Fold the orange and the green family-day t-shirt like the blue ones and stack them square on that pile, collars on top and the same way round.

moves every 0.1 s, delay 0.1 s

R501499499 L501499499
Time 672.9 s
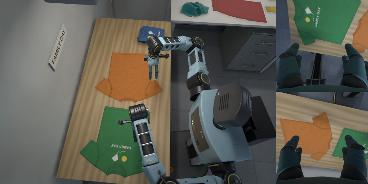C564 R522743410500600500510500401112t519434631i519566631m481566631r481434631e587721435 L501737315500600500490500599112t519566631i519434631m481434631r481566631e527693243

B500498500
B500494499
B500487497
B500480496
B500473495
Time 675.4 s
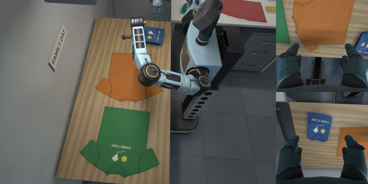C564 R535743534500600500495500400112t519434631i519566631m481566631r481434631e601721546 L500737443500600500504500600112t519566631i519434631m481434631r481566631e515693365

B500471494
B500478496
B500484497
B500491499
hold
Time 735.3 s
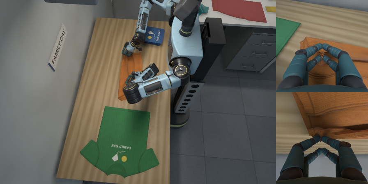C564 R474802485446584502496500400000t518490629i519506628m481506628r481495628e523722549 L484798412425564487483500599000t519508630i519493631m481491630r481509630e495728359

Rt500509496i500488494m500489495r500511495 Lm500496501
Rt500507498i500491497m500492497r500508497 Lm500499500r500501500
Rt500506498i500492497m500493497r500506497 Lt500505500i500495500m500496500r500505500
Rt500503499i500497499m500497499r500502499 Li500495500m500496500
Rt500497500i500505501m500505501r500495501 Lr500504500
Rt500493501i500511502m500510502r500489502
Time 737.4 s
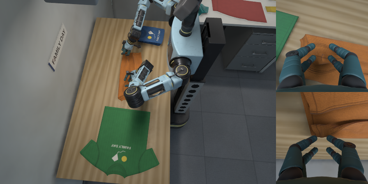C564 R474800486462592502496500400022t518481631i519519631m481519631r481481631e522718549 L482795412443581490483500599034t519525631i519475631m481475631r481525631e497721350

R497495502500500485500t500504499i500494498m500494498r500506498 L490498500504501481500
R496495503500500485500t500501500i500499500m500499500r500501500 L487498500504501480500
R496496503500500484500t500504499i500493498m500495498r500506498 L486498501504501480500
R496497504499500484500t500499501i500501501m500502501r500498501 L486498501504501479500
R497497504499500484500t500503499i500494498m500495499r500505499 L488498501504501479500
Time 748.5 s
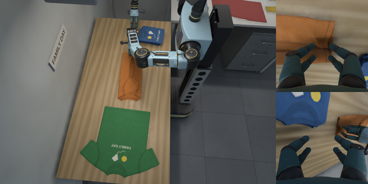C564 R493783538498588453497453412063t518460631i519540631m481540631r481460631e564714589 L490803486500600500504500600034t519525631i519475631m481475631r481525631e508726415

L500518499
L501515499
hold
L501505499
hold
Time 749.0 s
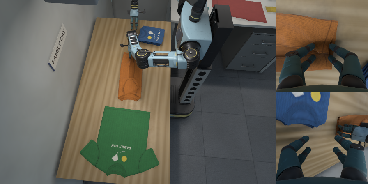C564 R493783538498588453497453412063t518460631i519540631m481540631r481460631e564714589 L489810486500600500504500600034t519525631i519475631m481475631r481525631e509729417

hold
hold
L501502499
L501504499i500501499m500502499r500499499
Lt500495499i500509498m500510498r500491498
L501503498t500488497i500519494m500519494r500481494
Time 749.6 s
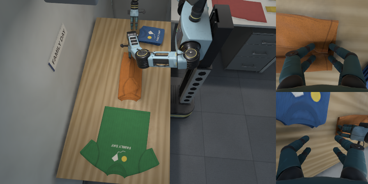C564 R493783538498588453497453412063t518460631i519540631m481540631r481460631e564714589 L489811486500600500504500600034t519525631i519475631m481475631r481525631e510730417

L501502497t500480493i500530488m500530487r500470488
Lt500476490i500534482m500534481r500466482
L501500497t500484493i500523488m500523488r500477488
L501500497t500490497i500514494m500517493r500483493
L501500496t500492498i500511496m500514495r500486495
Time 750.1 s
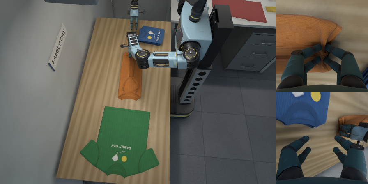C564 R493783538498588453497453412063t518460631i519540631m481540631r481460631e564714589 L489811486500600500504500600002t519512627i519493626m481491626r481509627e510730417

Lt500490497i500514494m500517492r500483492
L500500496t500488495i500517492m500519490r500480490
Lt500486494i500519490m500522488r500477488
Lt500483492i500523487m500525485r500474485
L501501497t500481491i500524485m500527483r500472483
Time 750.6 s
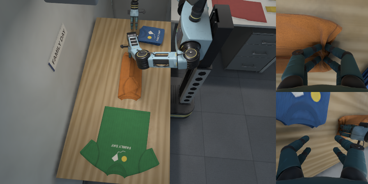C564 R493783538498588453497453412063t518460631i519540631m481540631r481460631e564714589 L489811485500600500504500600002t519512628i519493627m481491628r481509628e509730416

L501501496t500480490i500526483m500529481r500471481
Lr500470481
L501501496
L500501496
L500501496i500527482r500470480
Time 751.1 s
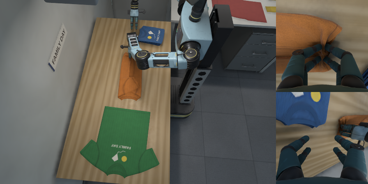C564 R493783538498588453497453412063t518460631i519540631m481540631r481460631e564714589 L489811484500600500504500600002t519511629i519493627m481492628r481509628e509730415

L500501496
hold
hold
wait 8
L501495498501500500500
L501490497502500500500
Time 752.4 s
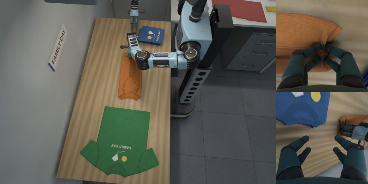C564 R493783538498588453497453412063t518460631i519540631m481540631r481460631e564714589 L489811484500600500504500600002t519511629i519494627m481492628r481509628e509730414

L500485496
L500483496503500500500
L500481495503500500500
L501480494503500500500
L500478492504500500500
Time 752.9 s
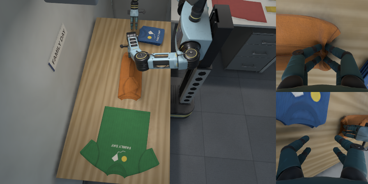C564 R493783538498588453497453412063t518460631i519540631m481540631r481460631e564714589 L489806483500600503504497600002t519511629i519494627m481492628r481509628e508727410

L500477491504500500500
L500477488505500500500
L500476486505500499500
L500476484505500499500m500529481
L500477482505500499500
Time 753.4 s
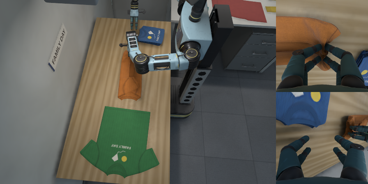C564 R493783538498588453497453412063t518460631i519540631m481540631r481460631e564714589 L489798479500600509504491600002t519512629i519494627m481492628r481509628e507723402

L500477480506500500500
L499477478506500500500t500479489
L499478475506500500500
L499479474506500499500
L500480472506500499500
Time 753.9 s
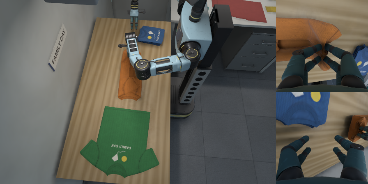C564 R493783538498588453497453412063t518460631i519540631m481540631r481460631e564714589 L488789472500599517504483599002t519512629i519494627m481492628r481510629e509719390

L500482470507500499500m500529481
L500483469507500500500
L500485468507500500500
L500488467507500499500
L500491466507500499500
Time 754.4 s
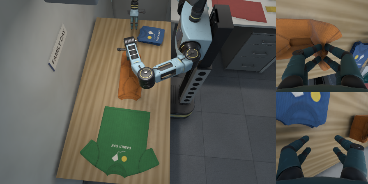C564 R493783538498588453497453412063t518460631i519540631m481540631r481460631e564714589 L488781461501597526504474597002t519512629i519494627m481492628r481510629e514717375

L499494466507500499500
L499495465507500500500
L499496465507501500500r500469479
L500497466507501500500
L500499475
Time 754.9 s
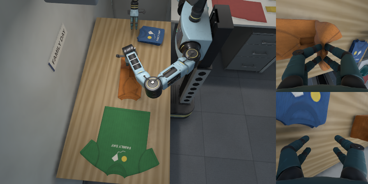C564 R493783538498588453497453412063t518460631i519540631m481540631r481460631e564714589 L487778447501594535504465594001t519512629i519494627m481493628r481510629e523718361

hold
L501499495501500500500
hold
L501499500
hold
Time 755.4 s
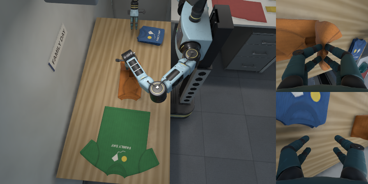C564 R493783538498588453497453412063t518460631i519540631m481540631r481460631e564714589 L487778441501592539504461592001t519512629i519494627m481493628r481510629e528719356

hold
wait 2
L500501490503500500500
L500502481505500500500
L500503474507500499500
L500504471508500500500
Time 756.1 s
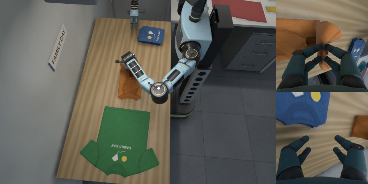C564 R493783538498588453497453412063t518460631i519540631m481540631r481460631e564714589 L487779439502591542504458591001t519512629i519494627m481493628r481510629e530719354

L500505471508500499500
L500507472508500500500
L500508472508500500500
L500510472508500500500
L499511472508500500500
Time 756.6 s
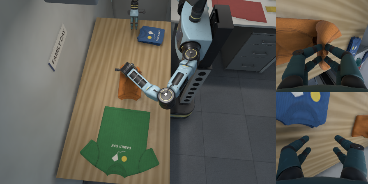C564 R493783538498588453497453412063t518460631i519540631m481540631r481460631e564714589 L486781428502586552504448586001t519512629i519494627m481493628r481510629e539720347

L499513473508500499500
L500515474508500499500r500468479
L500515475508500500500
L500516475508499500500
L500517476508499500500
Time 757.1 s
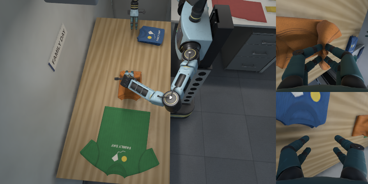C564 R493783538498588453497453412063t518460631i519540631m481540631r481460631e564714589 L486786418503579561504439579001t519512629i519495627m481493628r481510629e546722344

L500519477508500500500
L500519478508500500500
L500519479507500500500i500526483
L500519480507500500500
L500518482507500500500
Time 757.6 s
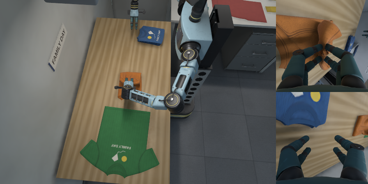C564 R493782538498588453497453412063t518460631i519540631m481540631r481460631e564714589 L486794409503572569503431572001t519512629i519495627m481493628r481510630e549724343

L500518483507500500500e495505503
L500517484507500500500e496506503
L500516486506500500500
L501511490505500500500
hold
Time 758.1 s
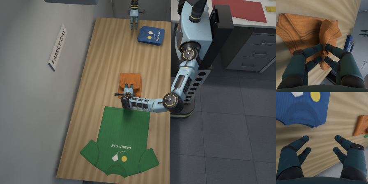C564 R493783538498588453497453412063t518460631i519540631m481540631r481460631e564715589 L485801403503565576503424565001t519512629i519495627m481494628r481510630e548726343

L501502498
hold
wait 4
L501499499t500479489i500523485m500526483r500470480
L501498498t500480491i500522487m500525485r500471482
L501498497t500486494i500515492m500517491r500478488
